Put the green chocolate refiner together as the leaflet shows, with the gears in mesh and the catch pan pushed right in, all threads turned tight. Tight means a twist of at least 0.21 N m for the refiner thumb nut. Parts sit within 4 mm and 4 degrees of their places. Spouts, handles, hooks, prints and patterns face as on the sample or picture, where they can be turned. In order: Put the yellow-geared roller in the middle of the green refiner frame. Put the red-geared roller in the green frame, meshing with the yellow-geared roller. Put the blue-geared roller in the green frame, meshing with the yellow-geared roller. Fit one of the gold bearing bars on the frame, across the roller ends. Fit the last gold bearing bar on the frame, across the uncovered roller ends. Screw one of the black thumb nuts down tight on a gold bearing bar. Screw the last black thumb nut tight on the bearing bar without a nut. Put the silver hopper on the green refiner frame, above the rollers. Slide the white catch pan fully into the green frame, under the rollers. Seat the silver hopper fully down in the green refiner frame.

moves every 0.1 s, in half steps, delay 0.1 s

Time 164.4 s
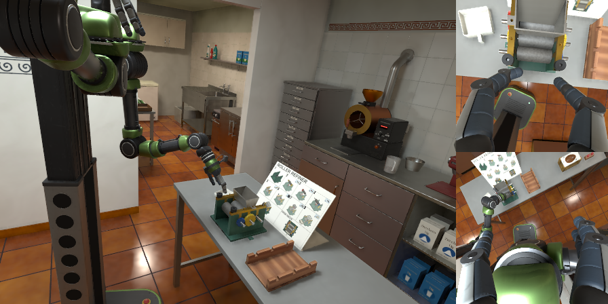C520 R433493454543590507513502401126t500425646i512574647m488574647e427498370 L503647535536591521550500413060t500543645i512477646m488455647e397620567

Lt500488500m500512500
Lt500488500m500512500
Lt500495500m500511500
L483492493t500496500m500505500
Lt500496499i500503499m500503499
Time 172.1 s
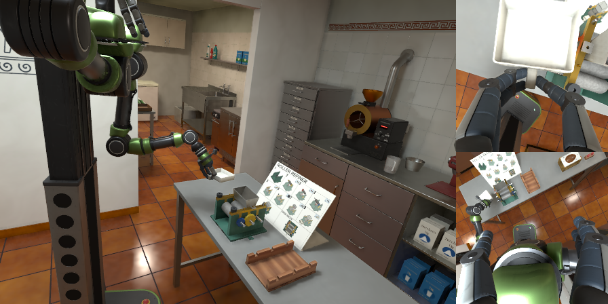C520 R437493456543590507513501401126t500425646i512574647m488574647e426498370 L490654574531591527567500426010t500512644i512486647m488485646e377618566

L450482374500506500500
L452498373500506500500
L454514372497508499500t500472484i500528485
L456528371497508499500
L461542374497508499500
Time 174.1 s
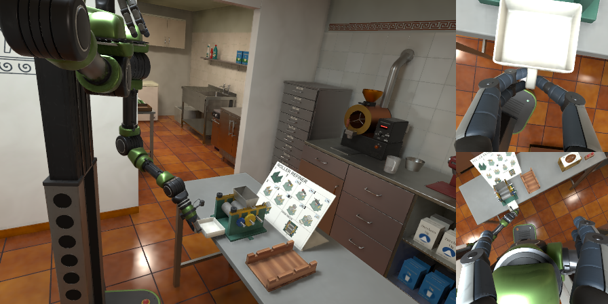C520 R437493456543590507513501401126t500425646i512574647m488574647e426498370 L482698520535591523554500416010t500512644i512486647m488485646e388620572

hold
hold
L501498502502498499500
L506498504506494500500
L508498505511492500500
L511498507
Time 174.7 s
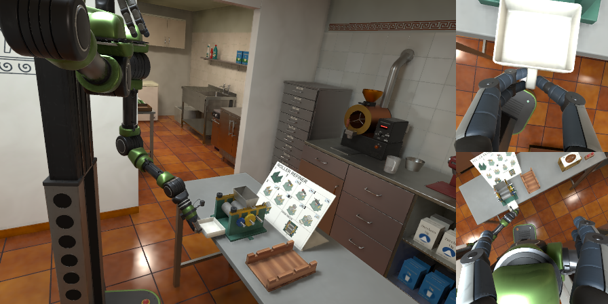C520 R437493456543590507513501401126t500425646i512574647m488574647e426498370 L483698520535591524555501416010t500512644i512486647m488486645e389620572

L512498504506496500500
L512498504
L513498506
L510498509500502500500
L509498512500504500500
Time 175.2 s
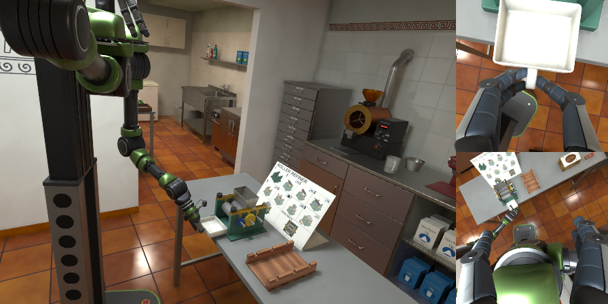C520 R437493456543590507513501401126t500425646i512574647m488574647e426498370 L485698521533590529557505418010t500512644i512486647m488486645e391620570

L507498512500506500500
Lt500473486i500529484
hold
hold
hold
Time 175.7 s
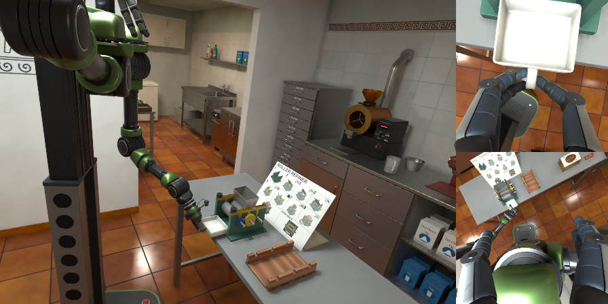C520 R437493456543590507513501401126t500425646i512574647m488574647e426498370 L487698523534590528555505417010t500512644i512486646m488486645e391620570

L499500504
L509500512500502500500
L518500521500504500500
L534500528499506498500
L544500533
L553500536
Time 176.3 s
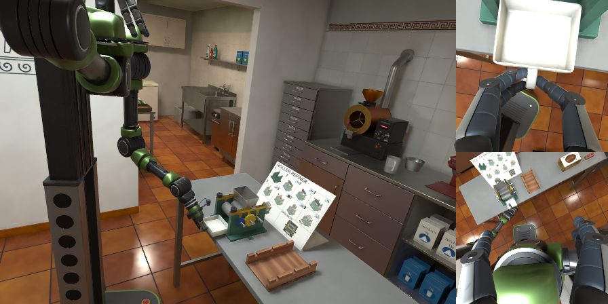C520 R437493456543590507513501401126t500425646i512574647m488574647e426498370 L489698525534590527554505416010t500513644i512486646m488486645e392620569

L558500536
L555500535
L550500531
L539500526
L530500519
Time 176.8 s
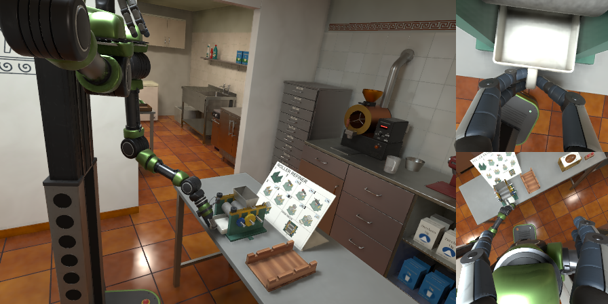C520 R437493456543590507513501401126t500425646i512574647m488574647e426498370 L501698532535590527553505415010t500513644i512486646m488486645e397620566

L523502515
L519502512t500478490i500525487m500521490
L512502510t500482493i500522489m500518492
hold
Lt500480491i500523488m500519491
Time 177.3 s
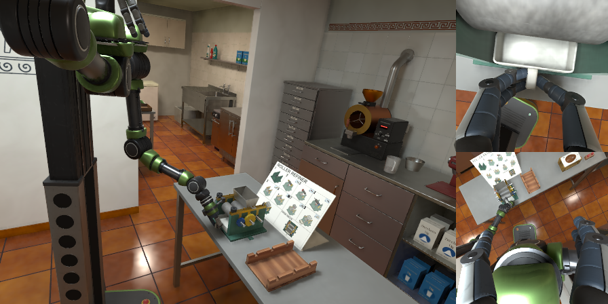C520 R437493456543590507513501401126t500425646i512574647m488574647e426498370 L506699535535590526553504415010t500513644i512486646m488486645e401620565

Lt500476489i500525487m500522490
Lt500473486i500527485m500524488
Lt500472485i500528484m500525487
Lt500485494i500515494m500513495
L499502503t500501500i500500501m500500501
Lt500502500i500499500m500499500
L496502501t500503500i500498500m500498500
L493496498501500502500t500503500i500497499m500497499
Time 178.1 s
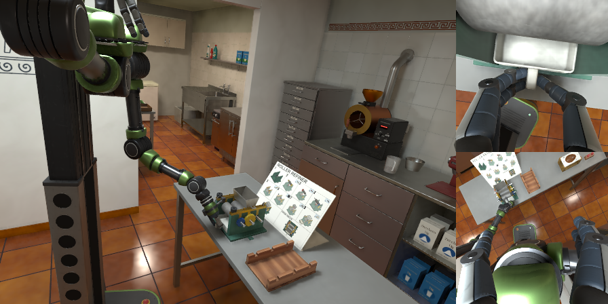C520 R437493456543590507513501401126t500425646i512574647m488574647e426498370 L506699535535590527553504415014t500515645i512485647m488484646e401620565

L487486494t500509500i500491499m500491500
L476470487t500510501i500491500
L464456477m500494501
L450442469
L442430464t500501500
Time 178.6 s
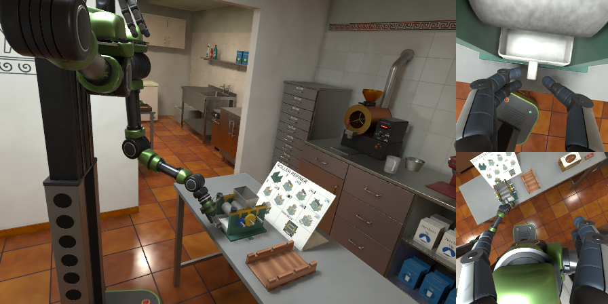C520 R437493456543590507513501401126t500425646i512574647m488574647e426498370 L502694532535590527553505415033t500526645i512476646m488476646e398620566

L446424469
L463420479
L480428490
L490442497500500500500
L496462499
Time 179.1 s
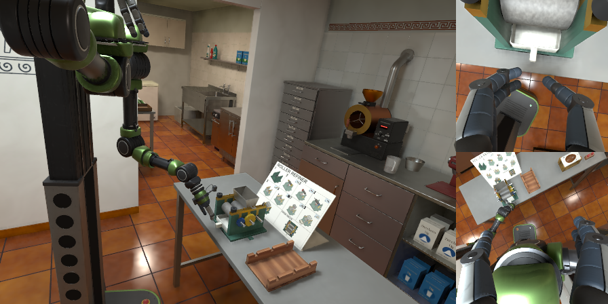C520 R437493456543590507513501401126t500425646i512574647m488574647e426498370 L494679527535590527553505415034t500526645i512475647m488475647e391620569

L498478501
hold
hold
hold
hold
L504486505t500504500i500496500m500496500
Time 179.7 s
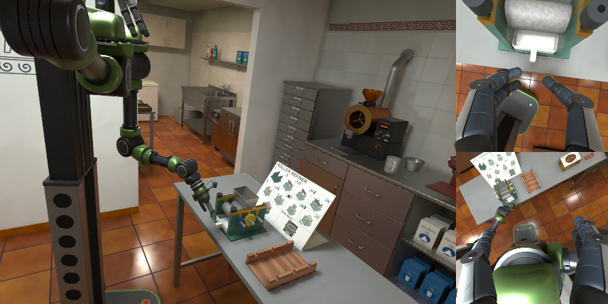C520 R437493456543590507513501401126t500425646i512574647m488574647e426498370 L494676527535590527553505415034t500526645i512475647m488475647e390620570

L512470509498500501500t500513500i500487500m500487500
L520444514499500503500t500520500i500480500m500479500
L530422519498502505500t500525500i500475500m500475500
L543402525496502508500t500526500i500473500m500473500
L554392531495502508500t500526500i500474500m500473500
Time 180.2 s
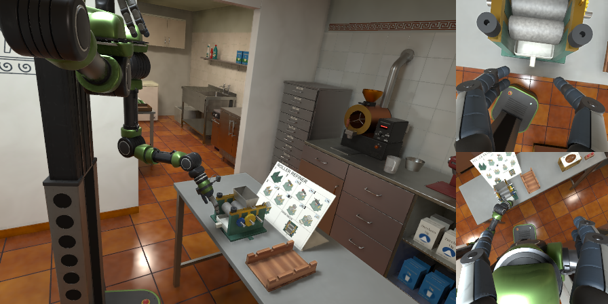C520 R437493456543590507513501401126t500425646i512574647m488574647e426498370 L498666529533591526552505415081t500550646i512452647m488452647e392620569

L565390538495500508500t500521499i500482500m500478499
L576396545495500510500t500513499i500487499
L587408552494500513500
L597420556493502515500
L605446562493502515500
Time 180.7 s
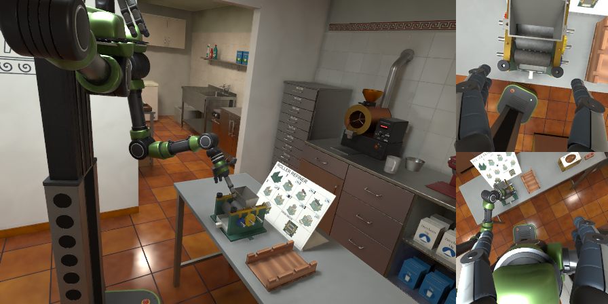C520 R437493456543590507513501401126t500425646i512574647m488574647e426498370 L513646537526594522551505414126t500575645i512426647m488426646e407619564

L608474563493502515500
L596508559492502513500
L579532548493502511500
L555538535495500508500
L536534523
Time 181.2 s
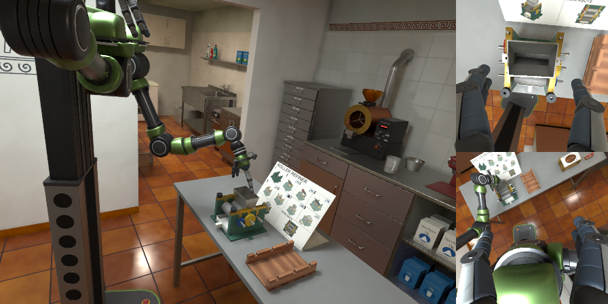C520 R437493456543590507513501401126t500425646i512574647m488574647e425498370 L532645548517597517549506413126t500575645i512426646m488425646e430613563

L518522515
hold
hold
hold
hold
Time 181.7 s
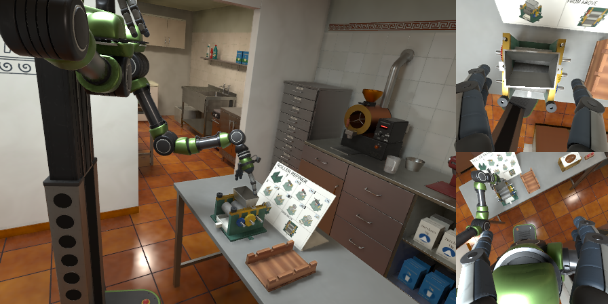C520 R437493456543590507513501401126t500425646i512574647m488574647e425498370 L536649550515598516550506413126t500575645i512426646m488425646e434611564

L499510503
L499522504500498500500
L500538506500496500500
L501548508
L501552508500496500500
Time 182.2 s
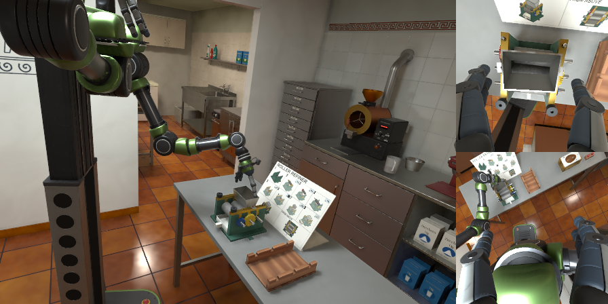C520 R437493456543590507513501401126t500425646i512574647m488574647e425498370 L537653550515598516551506414126t500575645i512426646m488425646e434611564

L500550506
L500542506
L499534504
L499522504500500500500
L499512503t500495500i500505500m500505500
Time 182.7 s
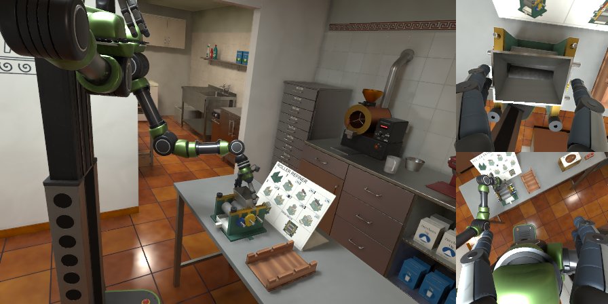C520 R437493456543590507513501401126t500425646i512574647m488574647e425498370 L537662551514598516552507415126t500575645i512426646m488425646e434611564

L499506503t500488500i500512500m500513500
Lt500490503i500507502m500507502
Lt500498500i500499500m500501500
L498500501t500496501i500505501m500505501
Lt500480502i500517502m500517502
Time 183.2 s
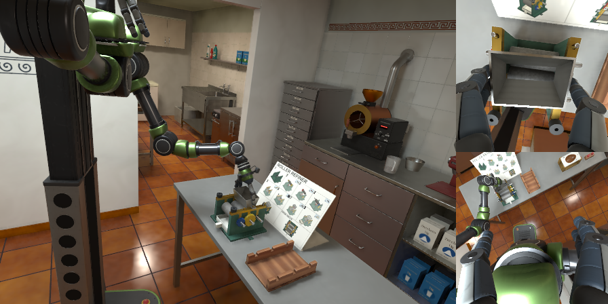C520 R437493456543590507513501401126t500425646i512574647m488574647e425498370 L537663551514598516552507415117t500567646i512432647m488433647e434611564

Lt500464501i500529502m500529502
Lt500460499i500533502m500533502
Lt500463500i500532502m500532502
Lt500468501i500530503m500530503
Lt500473502i500526503m500526503
Lt500476502i500524503m500525503
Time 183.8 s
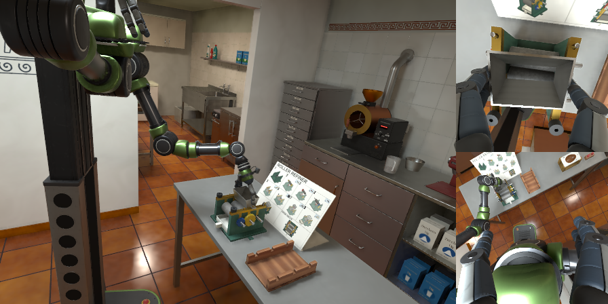C520 R437493456543590507513501401126t500425646i512574647m488574647e425498370 L537664551514598517552507415110t500562646i512434647m488434647e434611564

Lt500478502i500523503m500523503
Lt500479502i500521503m500522503
Lm500521503
Lt500480503i500520503m500520503
L499500503498502501500t500481503i500519503
hold
L499500504498504501500
L501500504t500478503i500521503m500521503
L501500504498504501500
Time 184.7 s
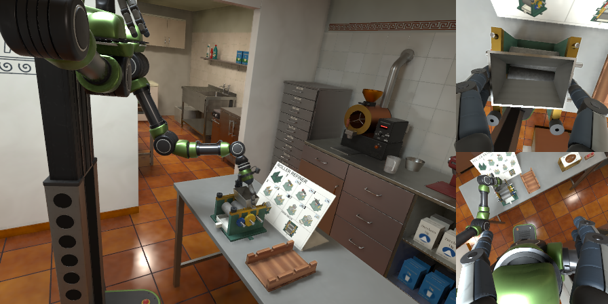C520 R437493456543590507513501401126t500425646i512574647m488574647e425498370 L537664551514598516551507414111t500563646i512434647m488435647e434611565

L501500504498504501500
L499500504498504501500t500477502i500522503m500522503
hold
L499502503497502499500
L499502503497502497500
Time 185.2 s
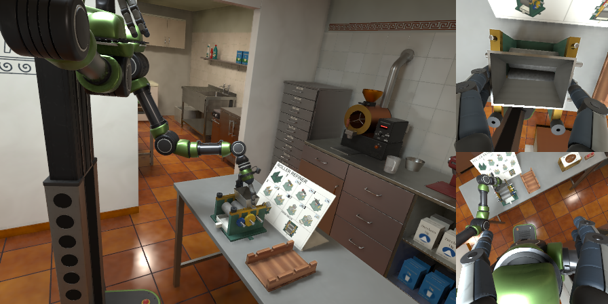C520 R437493456543590507513501401126t500425646i512574647m488574647e425498370 L538664552514598515549507413111t500562646i512434647m488435647e435610565

L497502503
L497502503497500497500
L497504503497500497500t500479503i500521503m500521503
L497504503495500498500
L497504503
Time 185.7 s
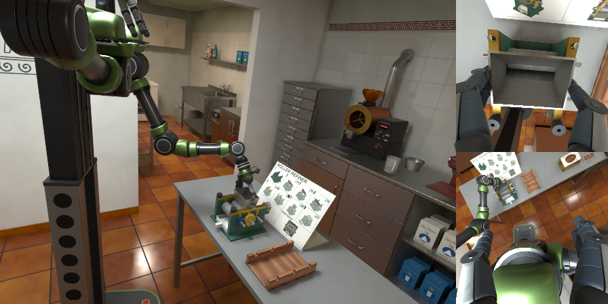C520 R437493456543590507513501401126t500425646i512574647m488574647e425498370 L538664552516598512548503412111t500562646i512434647m488435647e434611566

L497504503496500499500
L497504503497500499500t500477502m500522503
L497504503497500499500
hold
hold
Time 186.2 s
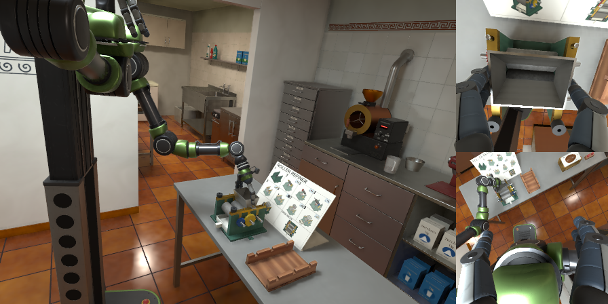C520 R437493456543590507513501401126t500425646i512574647m488574647e425498370 L538665552517598510548500412111t500562646i512434647m488435647e433611566

hold
L499500503t500479503m500521503
hold
hold
hold
L498498501500500500500
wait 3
Li500519503m500520503
L499500503t500490502i500509502m500509502
L497502503t500501500i500499500m500499500
Lt500502500i500498500m500498500
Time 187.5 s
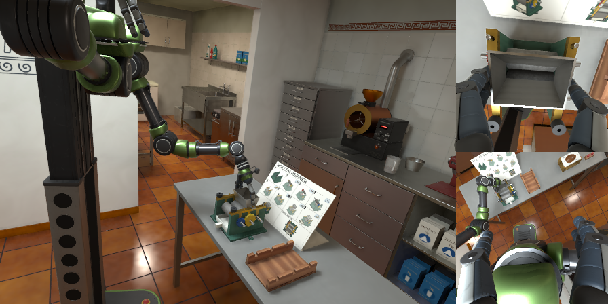C520 R437493456543590507513501401126t500425646i512574647m488574647e425498370 L538665552517598510548500412112t500563646i512434647m488434647e433611566

Lt500503500i500498500m500497500
Lt500503500i500497500m500497500
L499502503t500509500i500495500m500495500
Lt500509500m500496500
Lt500507499i500497500m500497500
L498498501499500498500t500502499
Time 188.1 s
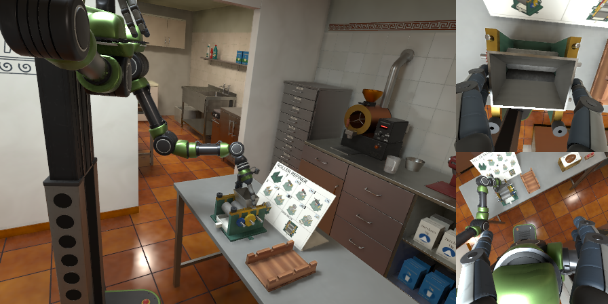C520 R437493456543590507513501401126t500425646i512574647m488574647e425498370 L538665552517598510548500412126t500575646i512427647m488427646e433611566

Lt500499500
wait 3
L497498503
hold
hold
L494490502
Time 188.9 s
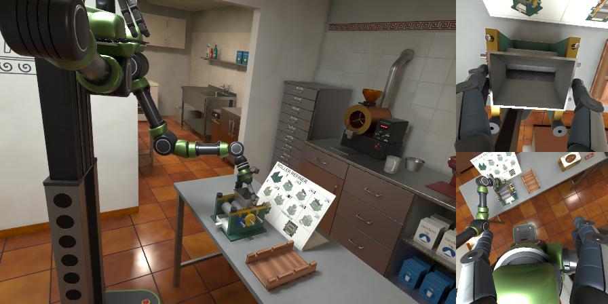C520 R437493456543590507513501401126t500425646i512574647m488574647e425498370 L538665552517598509548500412126t500575645i512426647m488426646e433611566

L494480500
L491470499
L491462499
L491454499
L491446499
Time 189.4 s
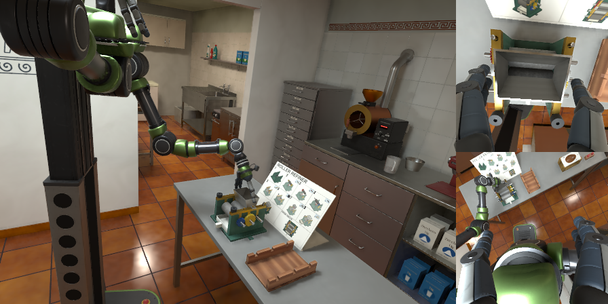C520 R437493456543590507513501401126t500425646i512574647m488574647e425498370 L537660552517598509548500412126t500575645i512426647m488426646e432612566

L491438499
L491428499
L491430499
L493442498
L494462500
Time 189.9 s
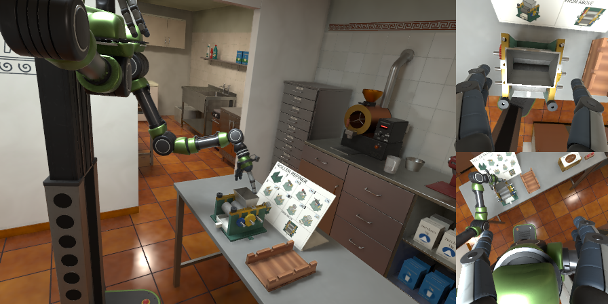C520 R437493456543590507513501401126t500425646i512574647m488574647e425498370 L536648552518598509548500412126t500575645i512426647m488426646e433612566

L496478501
hold
hold
hold
L498498501
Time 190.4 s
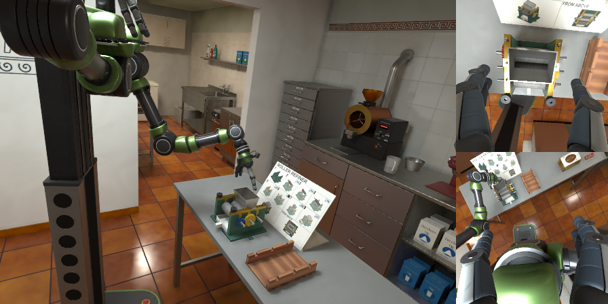C520 R437493456543590507513501401126t500425646i512574647m488574647e425498370 L535644551517598509548500412126t500575645i512426647m488426646e433611566

hold
hold
hold
hold
hold
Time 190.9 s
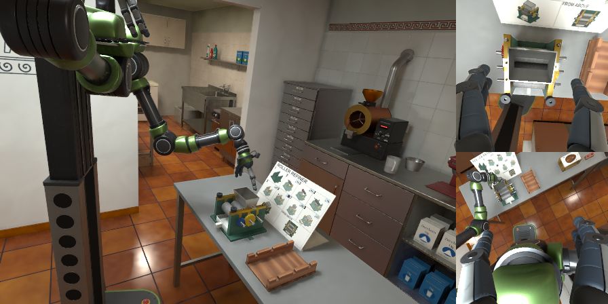C520 R437493456543590507513501401126t500425646i512574647m488574647e425498370 L535644551517598509548500412126t500575645i512426647m488426646e433611566

done
